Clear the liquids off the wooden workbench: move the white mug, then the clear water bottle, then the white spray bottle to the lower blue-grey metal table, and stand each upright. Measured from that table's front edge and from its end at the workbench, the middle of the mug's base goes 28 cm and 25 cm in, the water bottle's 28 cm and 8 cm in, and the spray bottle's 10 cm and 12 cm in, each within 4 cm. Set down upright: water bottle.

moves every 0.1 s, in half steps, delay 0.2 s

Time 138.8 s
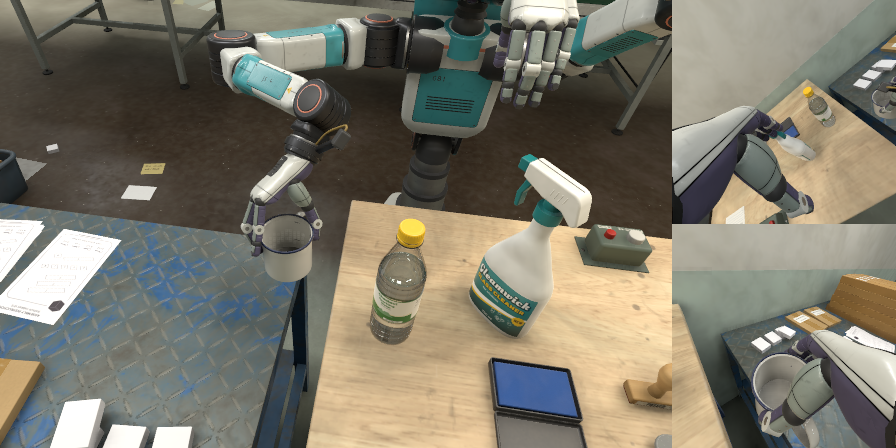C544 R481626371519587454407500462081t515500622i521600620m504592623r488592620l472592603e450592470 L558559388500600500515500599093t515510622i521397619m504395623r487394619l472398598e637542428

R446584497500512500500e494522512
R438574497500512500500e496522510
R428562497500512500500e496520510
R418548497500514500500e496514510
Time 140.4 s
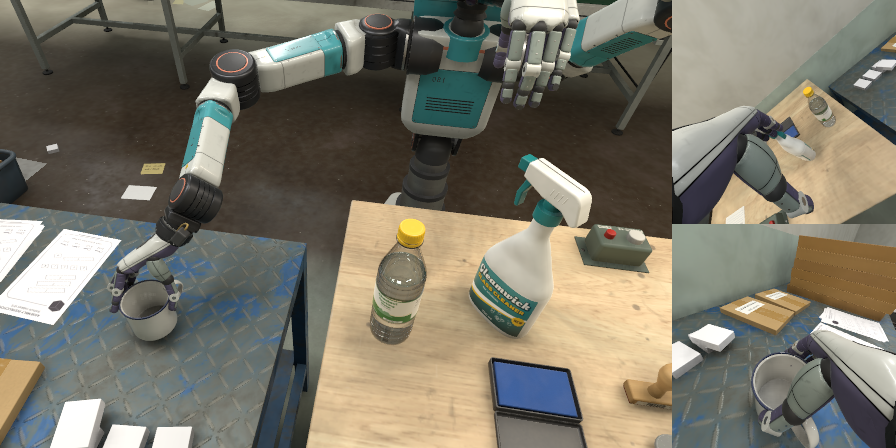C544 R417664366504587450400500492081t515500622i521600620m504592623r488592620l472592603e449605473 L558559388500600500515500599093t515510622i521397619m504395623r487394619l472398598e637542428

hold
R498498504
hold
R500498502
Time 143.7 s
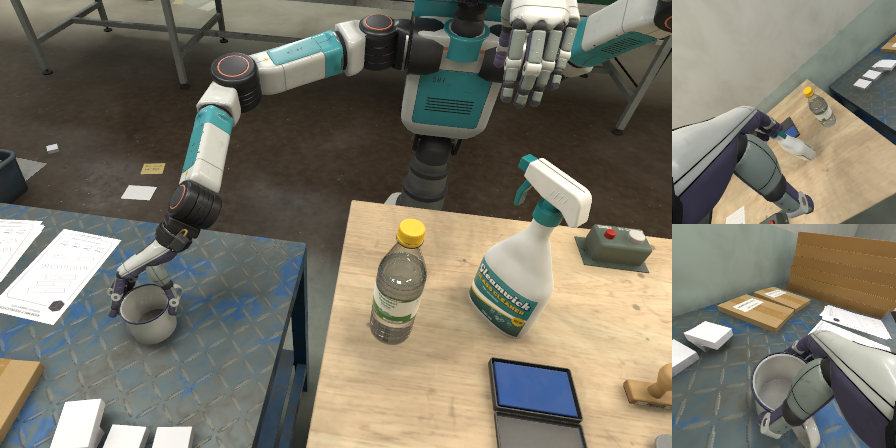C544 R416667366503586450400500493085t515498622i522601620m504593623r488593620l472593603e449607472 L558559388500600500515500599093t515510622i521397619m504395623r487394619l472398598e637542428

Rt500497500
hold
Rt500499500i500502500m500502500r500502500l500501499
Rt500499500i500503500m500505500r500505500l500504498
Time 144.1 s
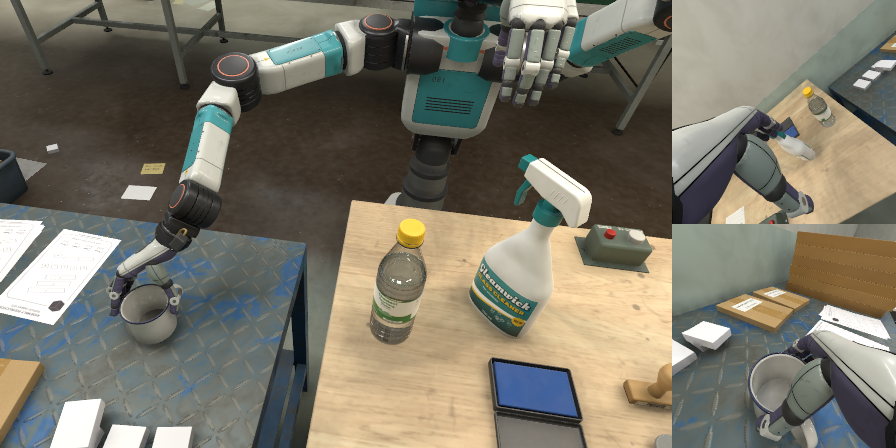C544 R416667367503587450400500493089t516494622i522599620m504597623r488598620l472596601e449607472 L558559389500600500515500599093t515510622i521397619m504395623r487394619l472398598e637542428

R502498498i500503499r500504500
Rr500503500
R500494502t500497500m500504500r500504500l500502499
R498486508i500501500r500503500 L502498502
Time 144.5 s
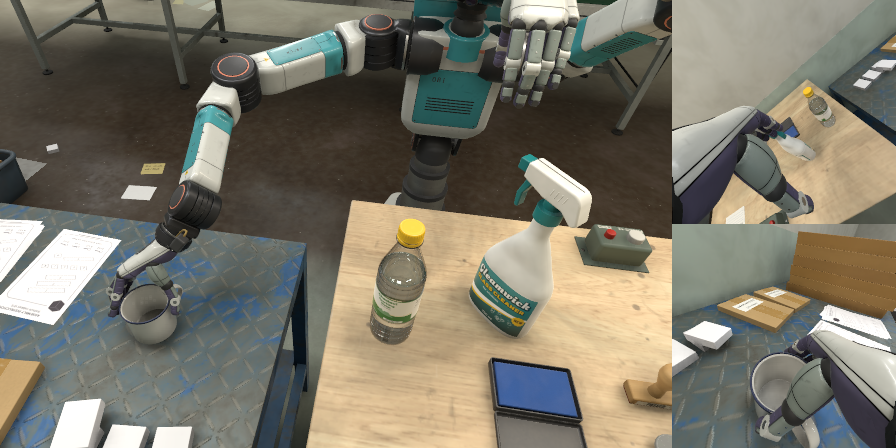C544 R416667366503586450400500493093t515493622i522602619m504602623r487602620l472600599e449607472 L558559388500600500515500599093t515510622i521397619m504395623r487394619l472398598e637542428

R502476514 L502496504
R512466516498498500500 L504494502
R522454516496496498500 L506492502
R536444513494494498500 L510490502
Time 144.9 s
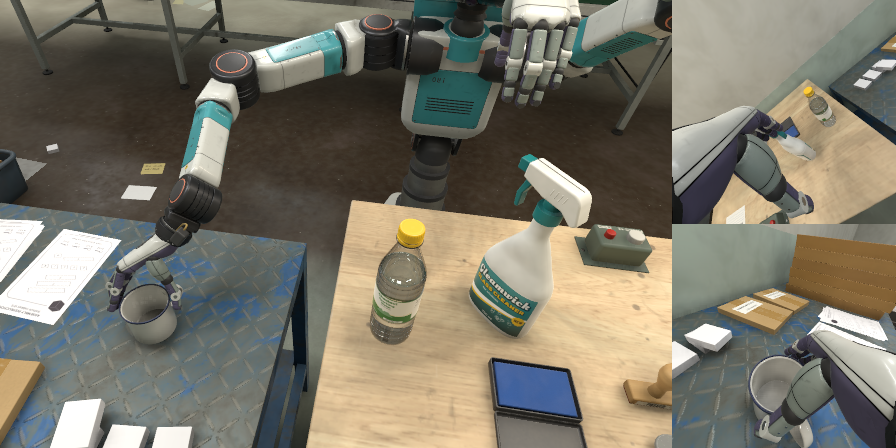C544 R416664368503586450400500493093t515490622i522603619m504605623r487605620l472601599e448606474 L558559388500600500515500599093t515510622i521397619m504395623r487394619l472398598e638542428

R550438509492494498500 L512488502
R562434507490492496500 L512488502
R570432503488490494500 L510488502
R578434497486488494500e494480516 L510488502
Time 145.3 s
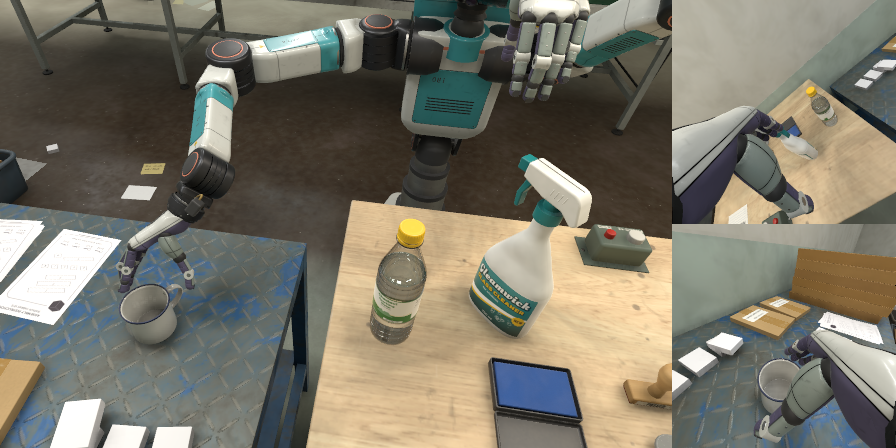C544 R426651370507583445401501489093t515490622i522603619m504605623r487605620l472601599e445603481 L560557388500600500515500599093t515510622i521397619m504395623r487394619l472398598e639542429

R582436495486488496500 L512488502
R584436495486488496500 L514488500
R582436495486488494500 L512488502
R582436495486488494500 L512488502
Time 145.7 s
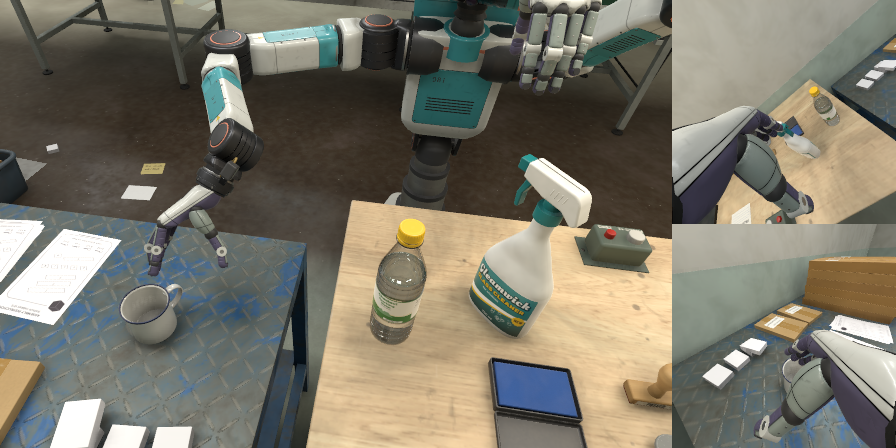C544 R443637370514577438402502480093t515490622i522603619m504605623r487605620l472601599e444599485 L563554388500600500515500599093t515510622i521397619m504395623r487394619l472398598e640541430

R584436495486488496500 L512488502
R586438493486488496500e504486486 L512486502
R586440495486488496500e506484482 L512486504
R588444493486488494500e508488478 L512488502
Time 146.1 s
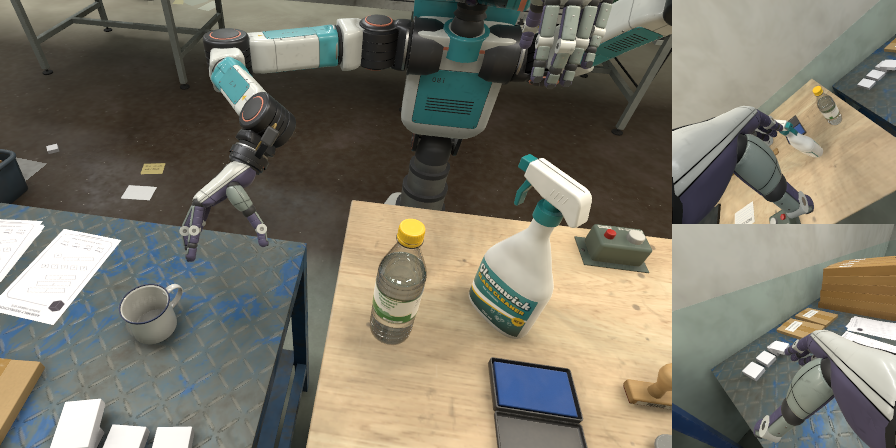C544 R462622368522569432404503471093t515490622i522603619m504605623r487605620l472601599e444597484 L565552389500600500515500599093t515510622i521397619m504395623r487394619l472398598e641541430

R588450493486488494500e508492476 L510488500
R590452493486488496500e512492468 L510488500
R592454491486488496500e515492462 L510488500
R594456489486488496500e519492456 L512488502
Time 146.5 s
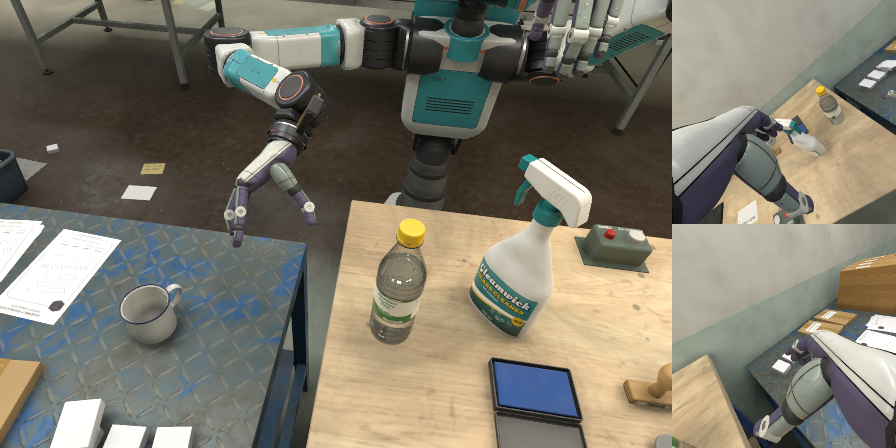C544 R482610366531561427407502463093t515490622i522603619m504605623r487605620l472601599e446594479 L568549389500600500515500599093t515510622i521397619m504395623r487394619l472398598e643540432

R592466487486490496500e521494454 L514488504
R586474479488490496500e525496450 L514488502
R574484475490492496500e527502450 L512488502
R562494473492494496500e525504456 L510490500
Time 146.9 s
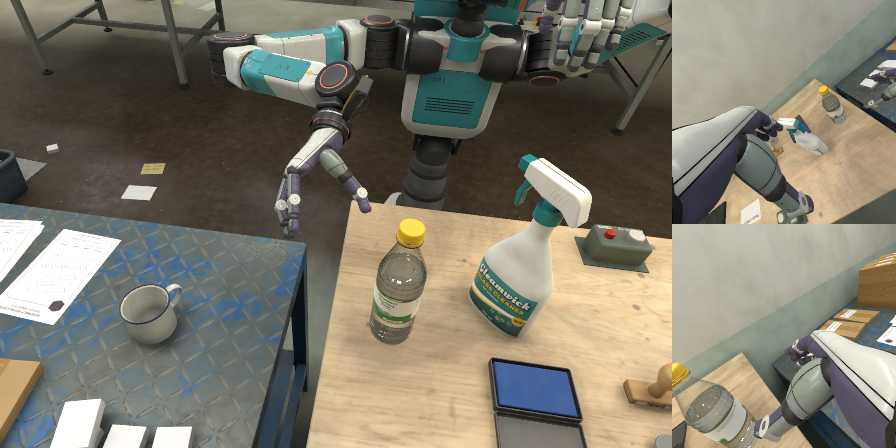C544 R502602363538552424411501455093t515490622i522603619m504605623r487605620l472601599e450593470 L570547389500600500515500599093t515510622i521397619m504395623r487394619l472398598e644540432

R546500473494496498500e525500462 L508490500
R532506476 L506492504
R520508480 L506494504
R510508486
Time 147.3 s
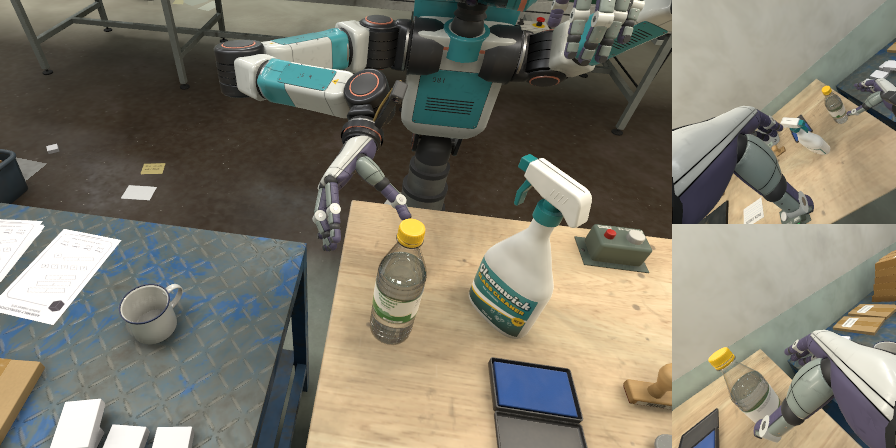C544 R515600357542547423412500452093t515490622i522603619m504605623r487605620l472601599e456593460 L572545389500600500515500599093t515510622i521397619m504395623r487394619l472398598e645539433

R504504492
L500498502
hold
hold
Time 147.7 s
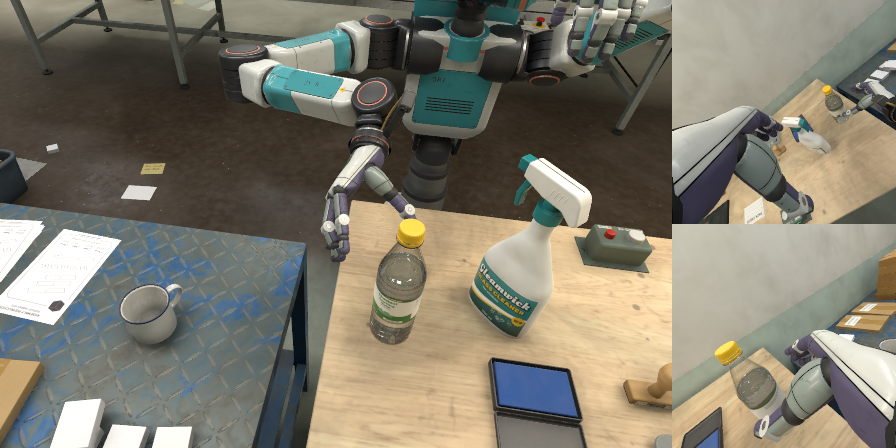C544 R517602354542547423412500452093t515490622i522603619m504605623r487605620l472601599e458594456 L573544389500600500515500599093t515510622i521397619m504395623r487394619l472398598e645539433

hold
hold
R498498502 L500498502
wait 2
R500498504
hold
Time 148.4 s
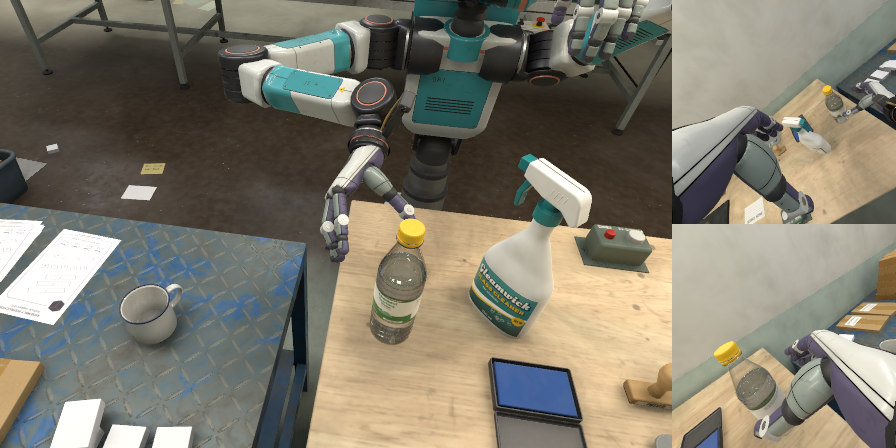C544 R516602354542547423412500452093t515490622i522603619m504605623r487605620l472601599e458594456 L573544389500600500515500599093t515510622i521397619m504395623r487394619l472398598e645539433

R500500500t500501500i499499500m500499499r500499500 L500500500
R504502494500498500500t500505500i499496501m500496499r500496500l500497502
R506504492t500505500m500495500r500495500 L502498500
R510508486t500505500i500498501m500495500
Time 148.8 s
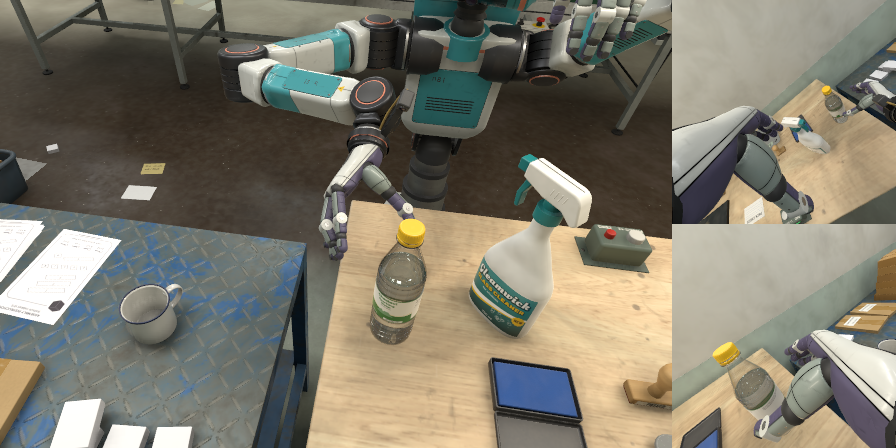C544 R516602355542547423412500452093t515490622i521603619m504605623r487605620l472601599e458594457 L573544389500600500515500599093t515510622i521397619m504395623r487394619l472398598e645539433

R514514476r500498500
R520520468m500499500
R521524462t499500500i500499500
R521524464
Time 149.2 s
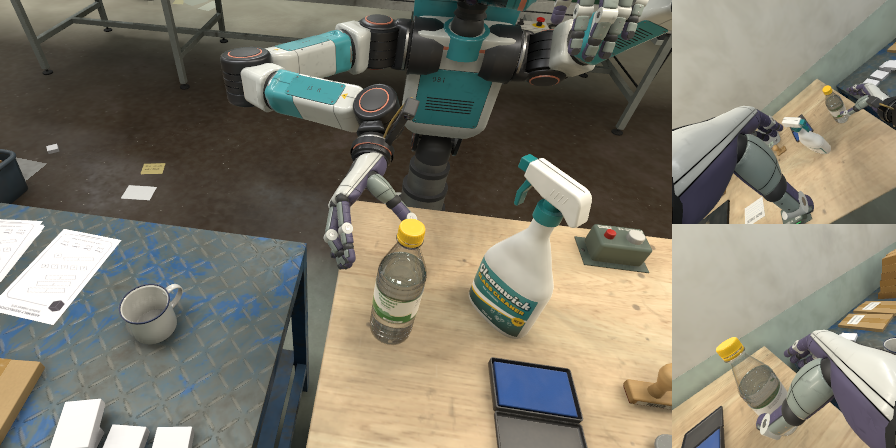C544 R518604351543547423413500451088t515496622i521600620m504599623r487600620l472598600e460595454 L573544389500600500515500599093t515510622i521397619m504395623r487394619l472398598e645539433

R518518468e524504476
R512512476
R508508486i500499500
R506506494
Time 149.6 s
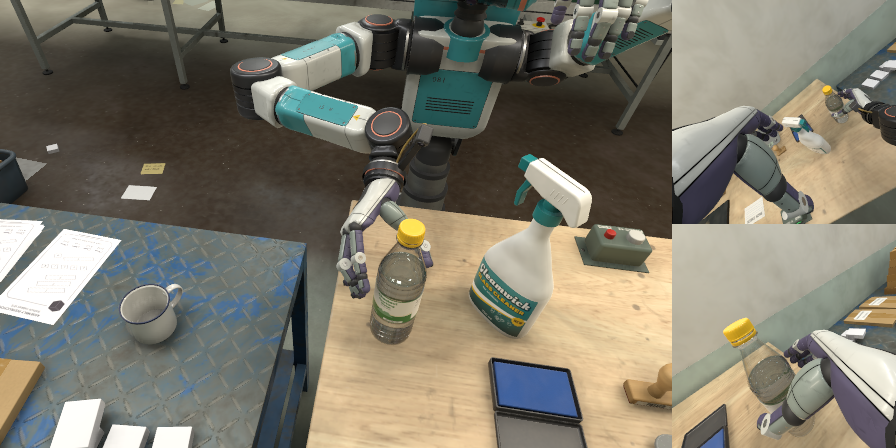C544 R523609343543547423413500451088t515496622i521599620m504599623r487600620l472598600e466597448 L573544389500600500515500599093t515510622i521397619m504395623r487394619l472398598e645539433

Ri500500501
hold
hold
Ri500502500m500499500
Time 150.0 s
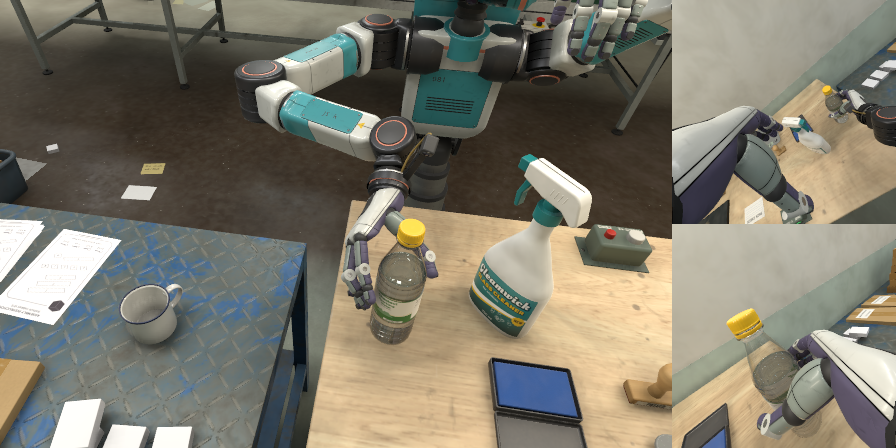C544 R524610341543547423413500451087t515496622i521598620m504599623r487600620l472598600e467598446 L573544389500600500515500599093t515510622i521397619m504395623r487394619l472398598e645539433

Rt500504500i500498500m500495500r500497500l500497501
Rt500505500i500495501r500496500l500496502
Ri500498501m500495500l500498501
Rt500504500m500495500r500496500
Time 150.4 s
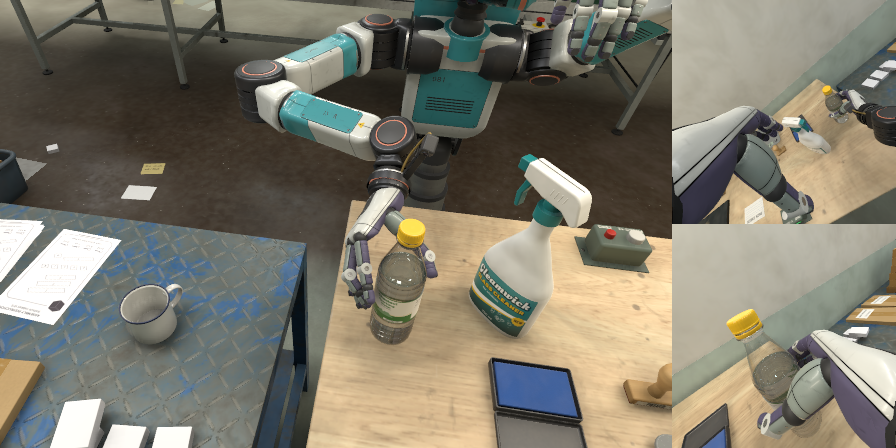C544 R524610341543547423413500451084t515498622i521597621m504597623r488598620l472596601e467598446 L573544389500600500515500599093t515510622i521397619m504395623r487394619l472398598e645539433

Rt500504500i500498501m500495500r500496500l500498501 L500498504
R500498500t500504500m500495500l500496502
R498500500t500504500i500496501m500495500r500496500
Rt500503500i500495501m500495500l500496502
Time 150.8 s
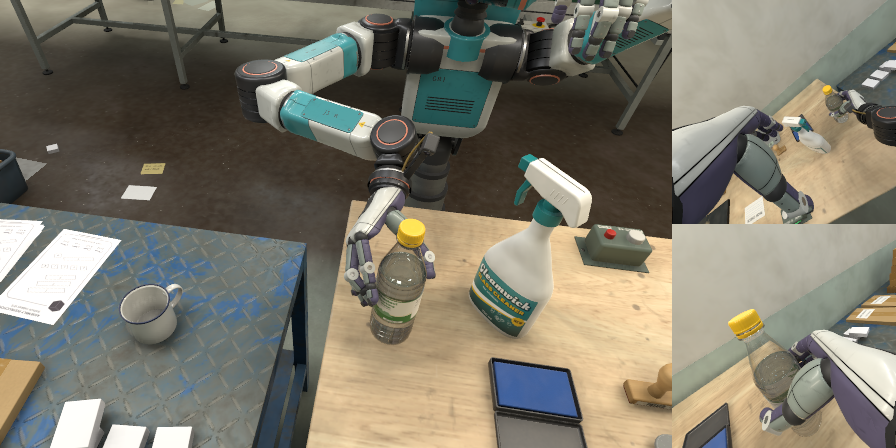C544 R524610341543547423413500451074t515503622i521595622m504590623r488593620l472594602e467598446 L573544389500600500515500599093t515510622i521397619m504395623r487394619l472398598e645539434

Rt500503500i500495501m500495500r500496500l500496501
Ri500495501m500495500r500497500l500496501
Rt500503500i500495500m500495500r500496500
Ri500496500m500499500r500496500l500501500
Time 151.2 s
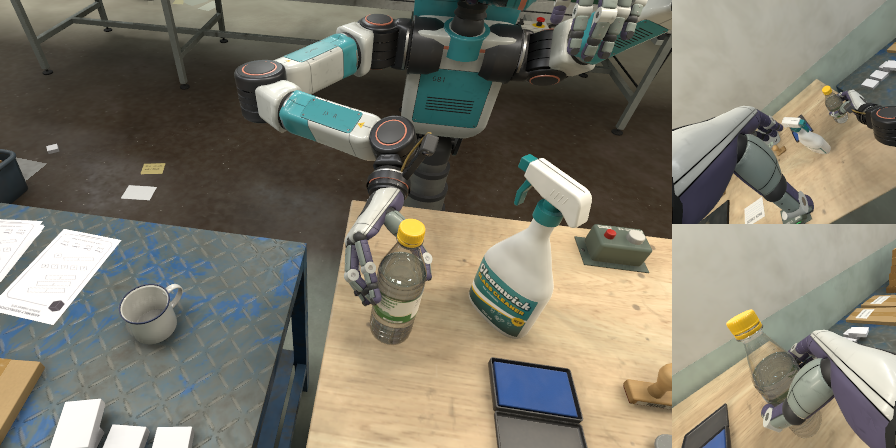C544 R524610341543547423413500451065t515507622i521589623m504584623r488589620l472588604e467598446 L573544389500600500515500599093t515510622i521397619m504395623r487394619l472398598e645539433

Rt500498500i500496500m500501500r500496500
Ri500495500r500496500l501501500
Ri500499500r500496500l501497501
Rt500509500i500497500m500498500r500495500l500494502
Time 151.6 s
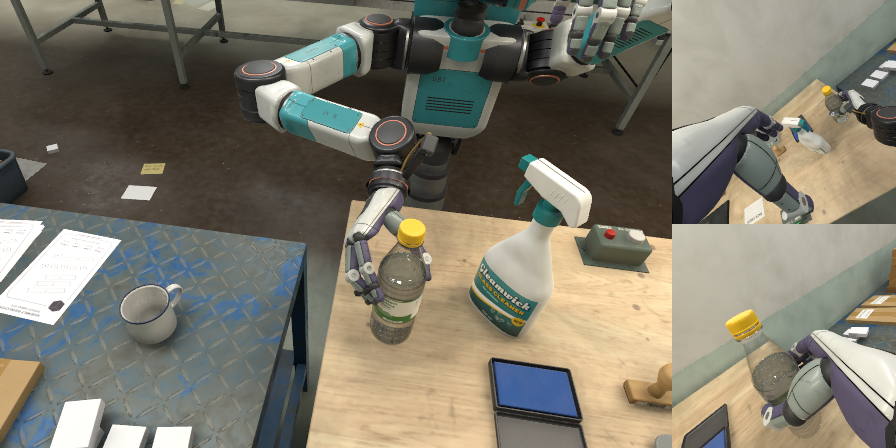C544 R524610341543547423413500451062t515506622i521584623m504584623r488584620l472589604e467598446 L573544389500600500515500599093t515510622i521397619m504395623r487394619l472398598e645539433

Rt501518498i500493500m500495499l500492502
Rt501525496i500488500m500493499
R502494500i500487500r500496499
R502488500t501523496i500485499m500491499l500497501
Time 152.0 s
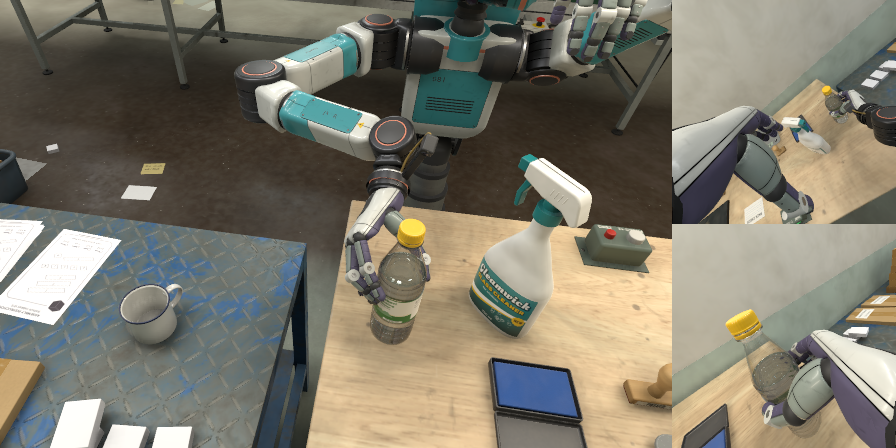C544 R524610341543547423413500451058t515509622i521582623m504582623r488581620l472581606e467598446 L573544389500600500515500599093t515510622i521397619m504395623r487394619l472398598e645539433

R502480502r500495499
R500470502i500487499
R500464504t503522495i500489499
R500464504 L500498504
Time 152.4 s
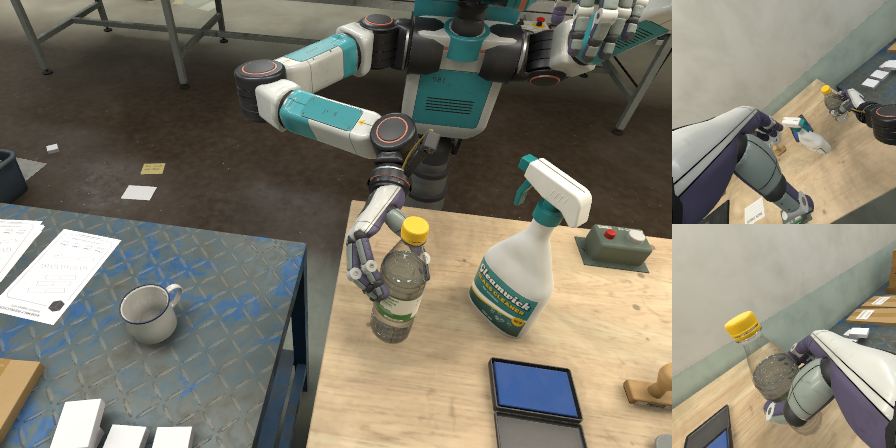C544 R524608340543548423413500451053t514512622i521579623m504580623r487579619l472578607e467597446 L573544389500600500515500599093t515510622i521397619m504395623r487394619l472398598e645539433

R502472502
R502482500e502486498
R502488500e502488498
hold
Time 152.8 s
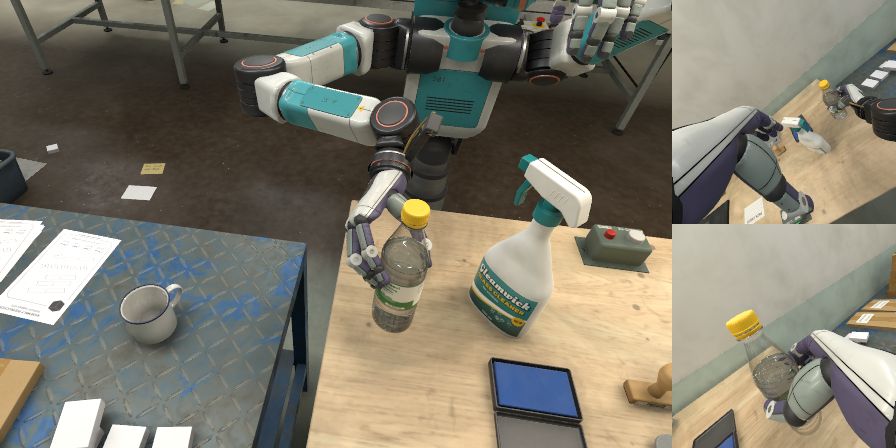C544 R524602341543547423413500451052t515513622i521579623m504580623r487579619l472578607e468595446 L573544389500600500515500599093t515510622i521397619m504395623r487394619l472398598e645539433

hold
hold
R498498504
hold
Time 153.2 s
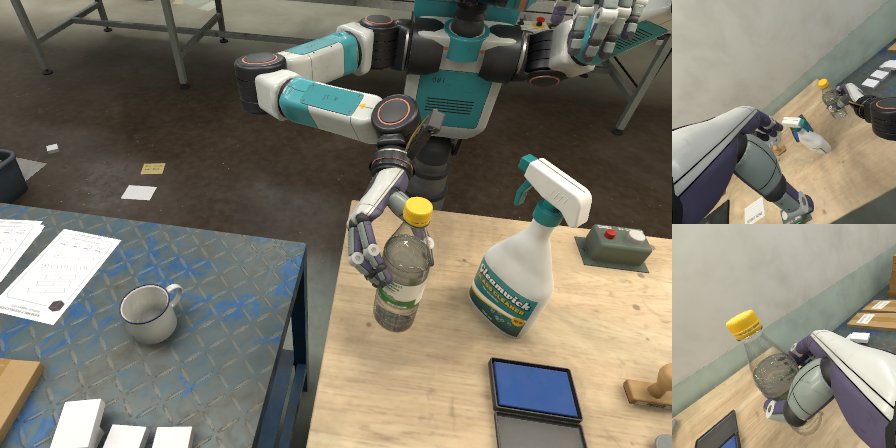C544 R524601340543547423413500451052t515513622i521579623m504580623r487579619l472578607e468593446 L573544389500600500515500599093t515510622i521397619m504395623r487394619l472398598e645539433

R494496504
R488496506500502500500
R474496510500504500500
R458496515500504500500
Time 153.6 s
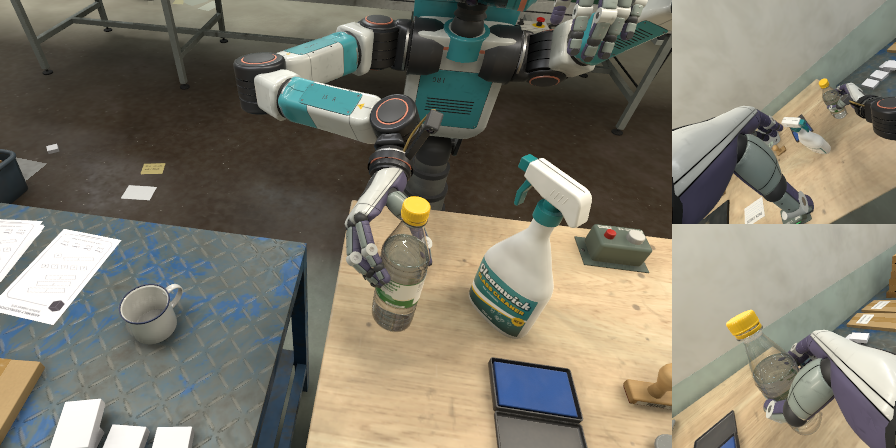C544 R524602341543547423413500451052t515513622i521579623m504580623r487579619l472578607e467593446 L573544389500600500515500599093t515510622i521397619m504395623r487394619l472398598e645539433

R442496519500506500500
R428494523500508500500e463498543
R414494529500508500500e459498551
R404496531500510500500e455500561
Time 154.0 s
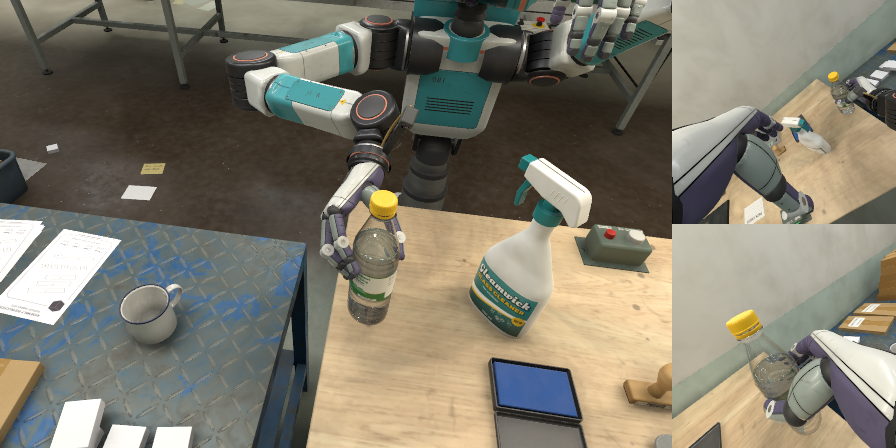C544 R513602344540548421411500455052t515513622i521580623m504580623r487579619l472578607e463594451 L573544389500600500515500599093t515510622i521397619m504395623r487394619l472398598e645539433

R406506531500510500500e459504561
R412514531498510500500e465508557
R418532527500510500500e473514548 L502500500
R422544523500512500500e475518548 L500500498
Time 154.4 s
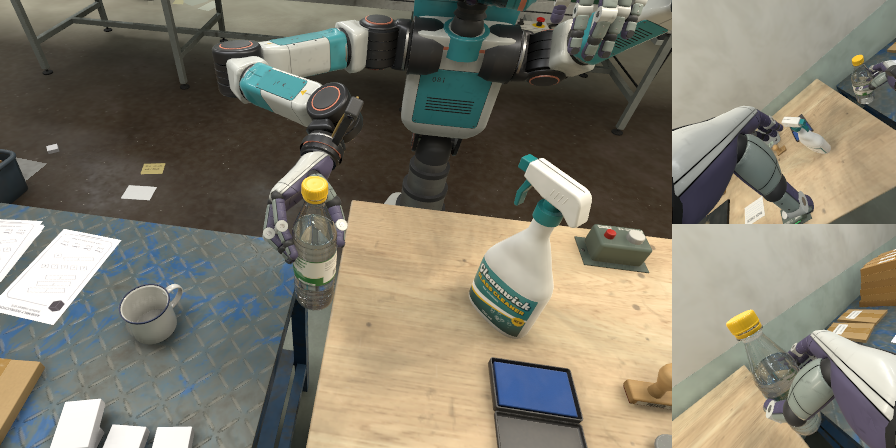C544 R493602350534547419408500461052t515513622i521580623m504580623r487579619l472578607e454594463 L573544390500600500515500599093t515510622i521397619m504395623r487394619l472398598e645539433

R430558523500512500500e481520540 L500498502
R438572521500512500500e486524532
R444582519500510500500e488526530
R448584519500510500500e490528528
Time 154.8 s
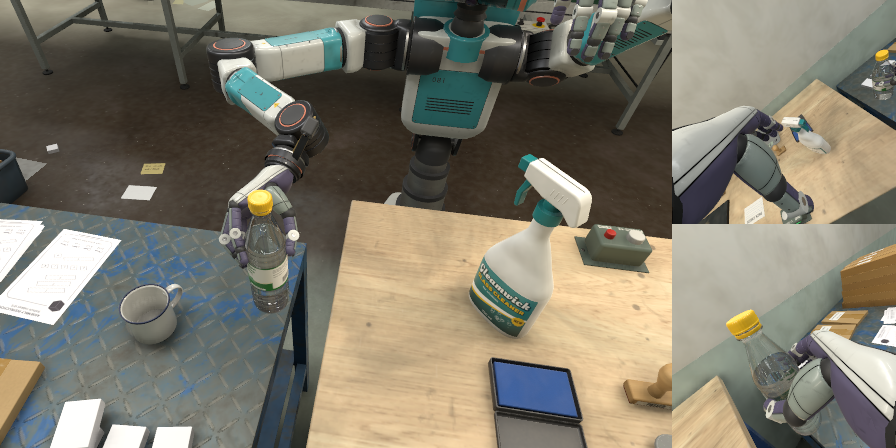C544 R476614355527547416405500469051t515513622i521580623m504580623r487579619l472578607e448598473 L573544389500600500515500599093t515510622i521397619m504395623r487394619l472398598e645539433

R452584517500510500500e494526520
R458580515500508500500e496522516
R464576515500508500500
R472570510500506500500
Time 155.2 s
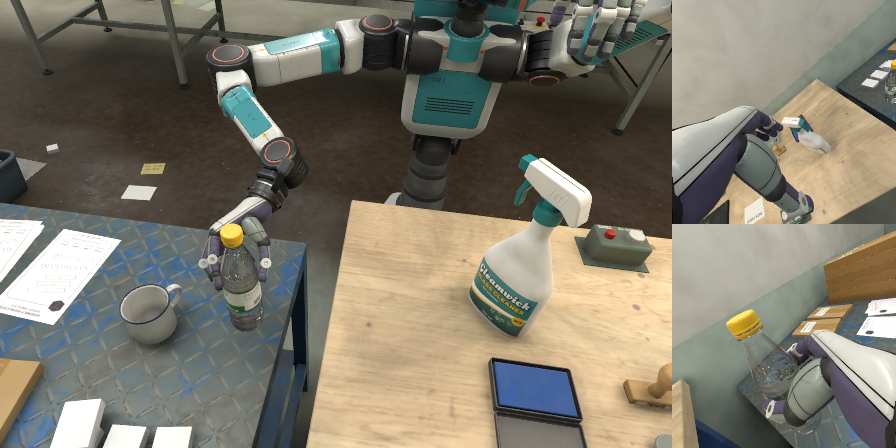C544 R464633358521547414403500476051t515513622i521580623m504580623r487579619l472578607e446604479 L573544389500600500515500599093t515510622i521397619m504395623r487394619l472398598e645539433

R480560506500504500500
R488550506
R494540504500502500500
R500530502
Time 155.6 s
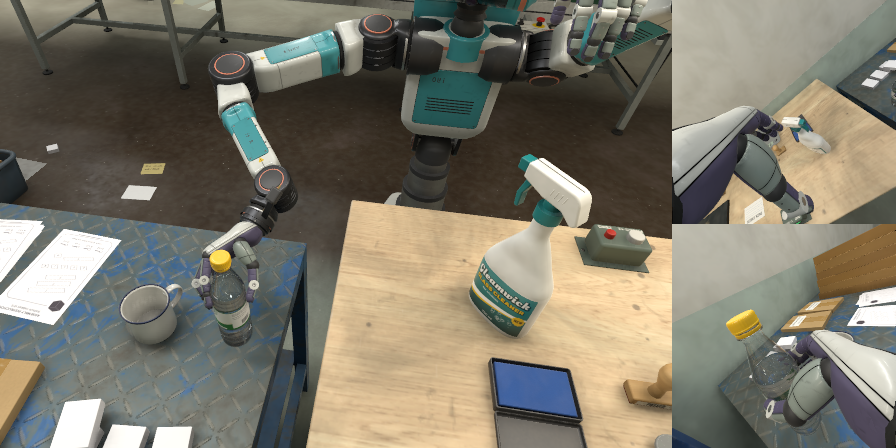C544 R458649360518547414402500480051t515513622i521580623m504580623r487579619l472578607e446609480 L573544389500600500515500599093t515510622i521397619m504395623r487394619l472398598e645539433

R500518502e504518500
R500508502e502518504
R500502502
L500498502
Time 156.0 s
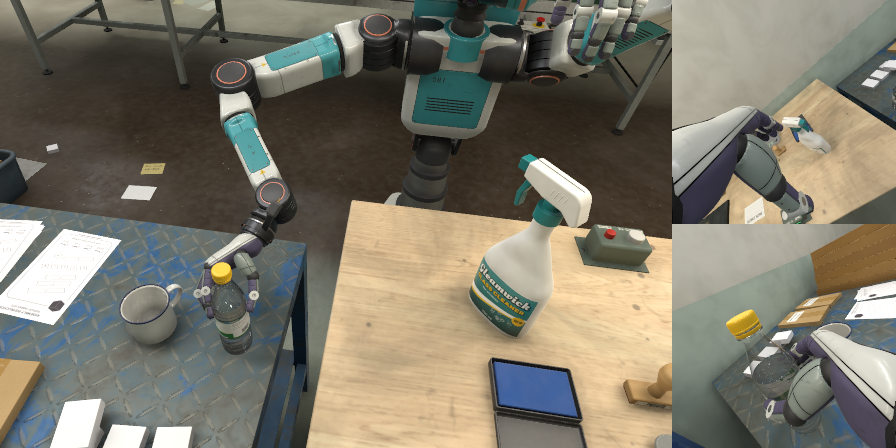C544 R458655360517547413402500481051t515513622i521580623m504580623r487579619l472578607e447613480 L573544389500600500515500599093t515510622i521397619m504395623r487394619l472398598e645539433

R500500502t500520495i500488499 L500498500
R502500500 L502500500
Rt499518497i500489499m501494499
R502500500t500508499i500495500m500497500r500498500
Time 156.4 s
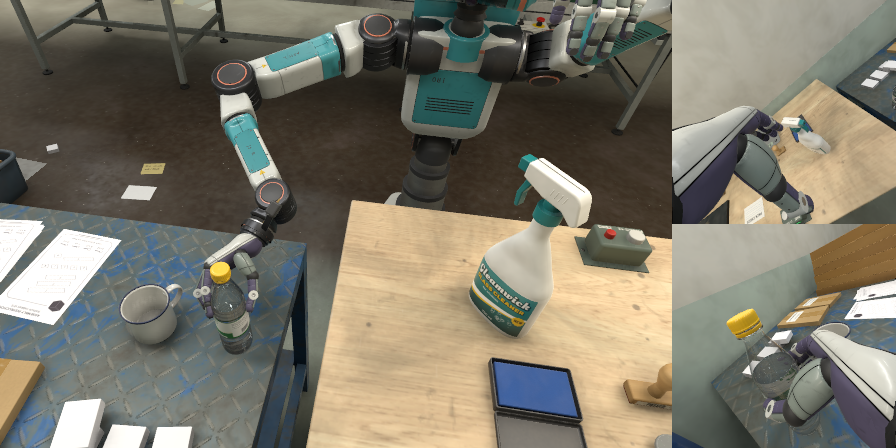C544 R458655360517547413402500481051t516513622i521580623m504580623r487578619l472578607e447615481 L573544389500600500515500599093t515510622i521397619m504395623r487394619l472398598e645539433

Rt501500500i500501500m499500500r500501500 L500498500
Rm500501500l500501500
R500500502t500500499i500501500m500501500r500501500
R498500502t500500499m500501500r500501500l500502500
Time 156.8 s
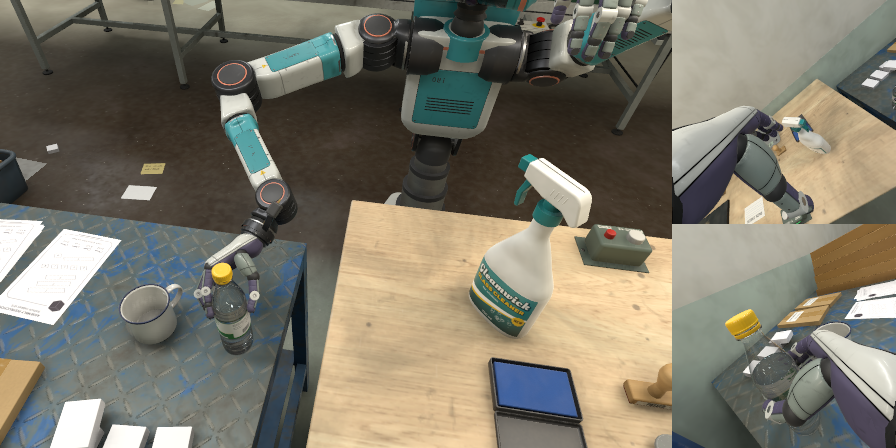C544 R458655360517547413402500481055t516511623i521581623m504581623r487579619l472578607e447615480 L573544389500600500515500599093t515510622i521397619m504395623r487394619l472398598e645539433

R498500502t499499500i500501500m500502500r500502500l500503499
Rt499496500i500505500m500506500r500507500l500506498
Rt498493499i500509499m500508500r500510500l500511497
Rt498494499l500510497
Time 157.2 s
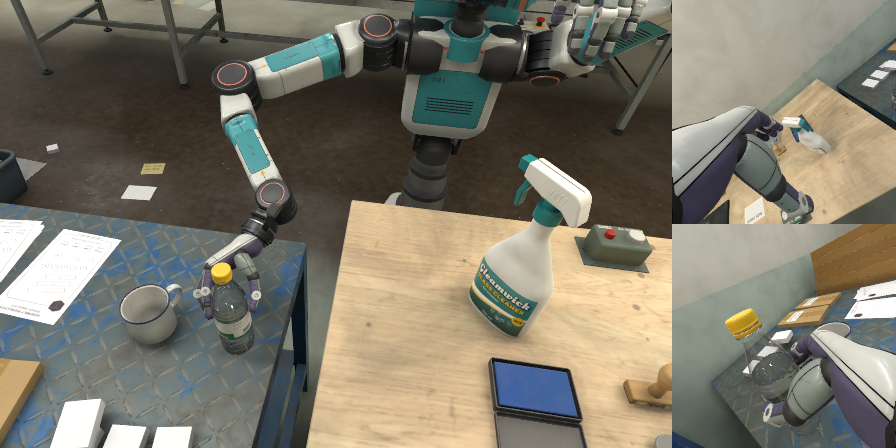C544 R458656360517547413402500481059t517509623i521583623m504583623r487581619l472580607e447615480 L573544389500600500515500599093t515510622i521397619m504395623r487394619l472398598e645539433

Rt499498500i500504500r500505500
Rt500501500
hold
R500496506t500497500i500503500m500504500r500504500l500503499
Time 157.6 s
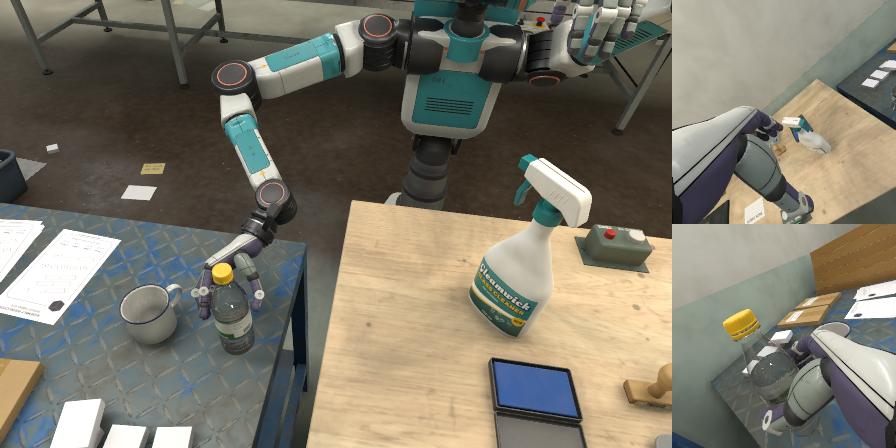C544 R458656360517547413402500481073t515503622i521591622m504590623r487591619l472591604e447615480 L573544389500600500515500599093t515510622i521397619m504395623r487394619l472398598e645539433

R498492512t500493500i500506499m500507500r500506500l500506497
R496484524t500490500i500509498m500510500r500509500l500507496e492500526
R495476536t500489500i500509497m500511500r500509501l500507496e489496536
R499464546500498500500i500507498l500505497 L500498504
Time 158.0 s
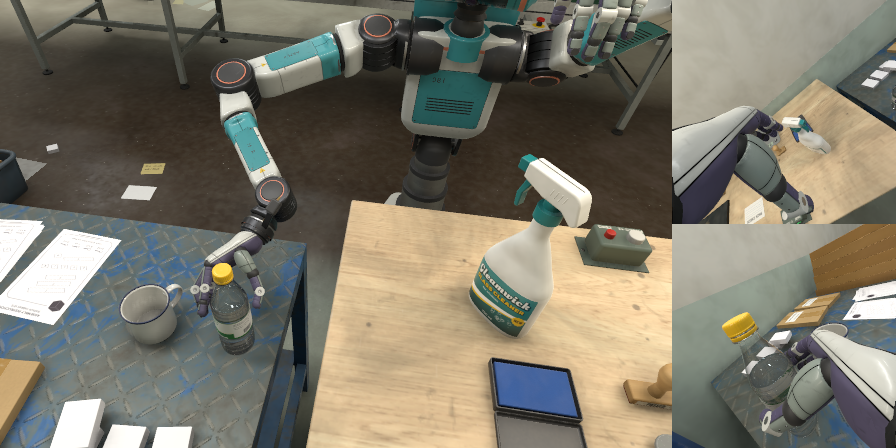C544 R457655362517547413402500481081t515499622i521595621m504596623r487596619l472595602e447614481 L573544389500600500515500599093t515510622i521397619m504395623r487394619l472398598e645539433

R505452546
R513440544502496502500r500503499
R521430544502494502500
R530418534502492502500
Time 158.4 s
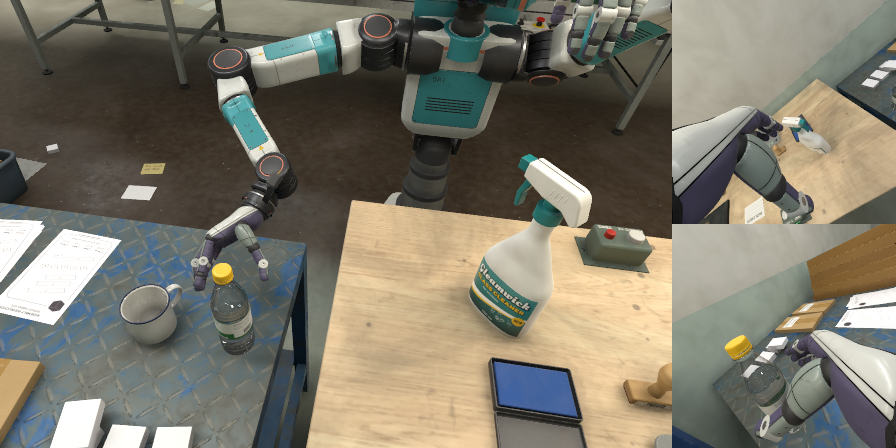C544 R458646372518547414402500480093t515490622i521603619m504605623r487604620l472601598e444611490 L573544389500600500515500599093t515510622i521397619m504395623r487394619l472398598e645539433

R542412521504490502500
R554414513504490500500
R562420509504490500500 L502500502
R570426503504490502500e504484470
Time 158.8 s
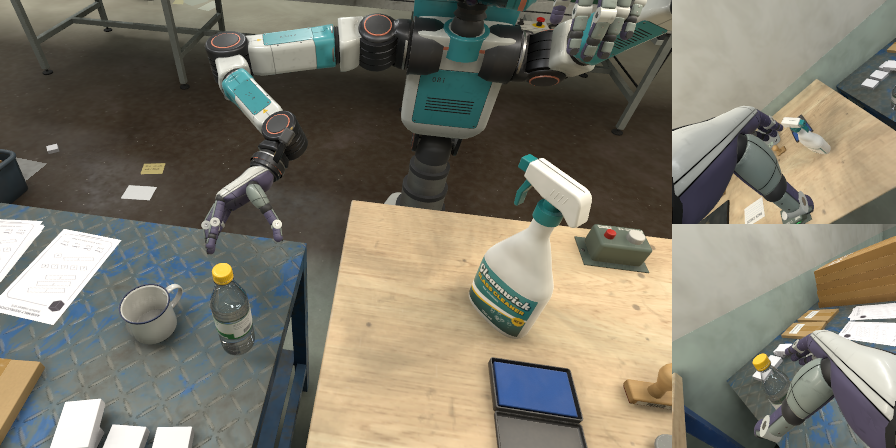C544 R466628378522550416403499474093t515490622i521604619m504605623r487606619l472602598e442605497 L573544389500600500515500599093t515510622i521397619m504395623r487394619l472398598e645539433

R576434499504490502500
R582446497504490502500
R590456493504490502500
R596460489504490502500
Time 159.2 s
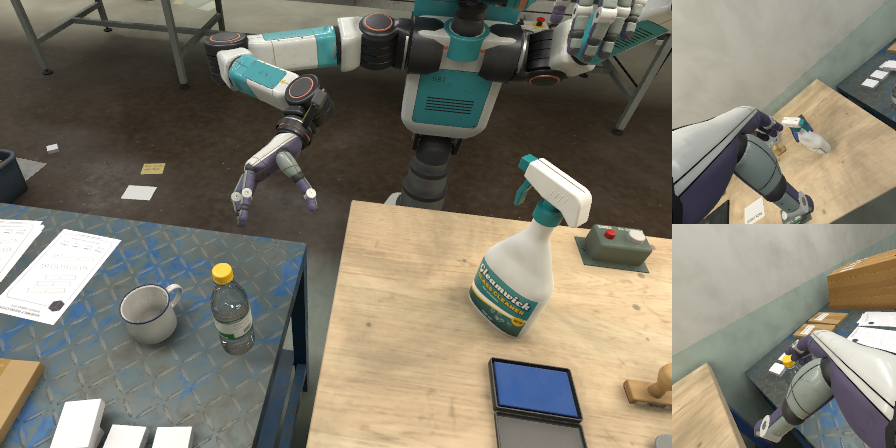C544 R479614379527552419405499468093t515490622i521604619m504605623r487606619l472602598e443602491 L573544389500600500515500599093t515510622i521397619m504395623r487394619l472398598e645539433

R600464489504488502500e531488418
R600468489504490502500e537484415
R600468489504490502500e545484413
R602466488504490500500e547480417
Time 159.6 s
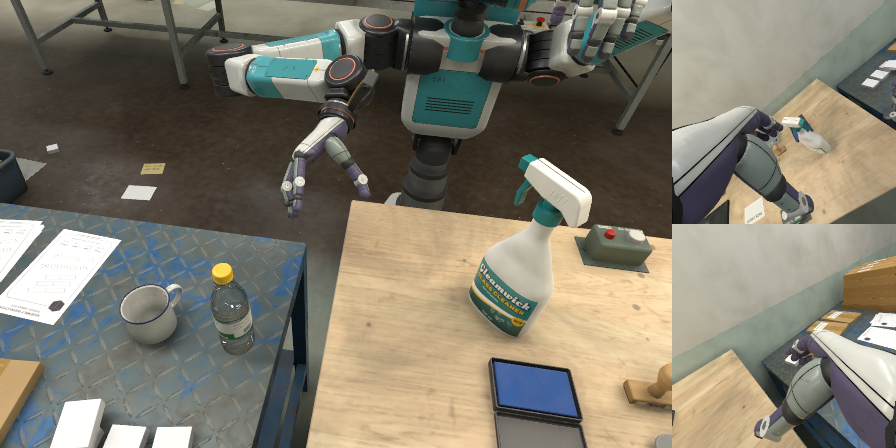C544 R503605377533556424409499459093t515490622i521604619m504605623r487606619l472602598e448601475 L573544389500600500515500599093t515510622i521397619m504395623r487394619l472398598e645539433

R602466488504490500500
R600468489504490502500e559474423
R600470487504490502500e561462431
R596474485502490502500
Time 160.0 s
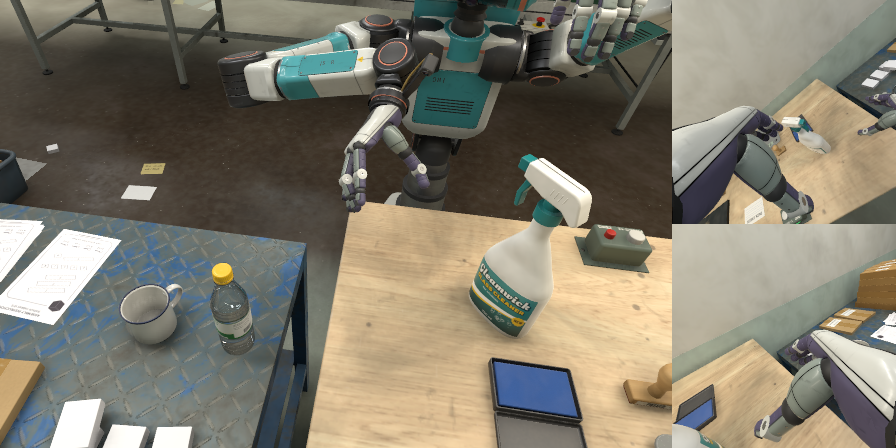C544 R526598374538559429412500453093t515490622i521604619m504605623r487606619l472602598e458596456 L573544389500600500515500599093t515510622i521397619m504395623r487394619l472398598e645539433

R588482481502490502500
R576494477502492500500
R562502475502496500500e549492463
R548508475502498500500e538494473
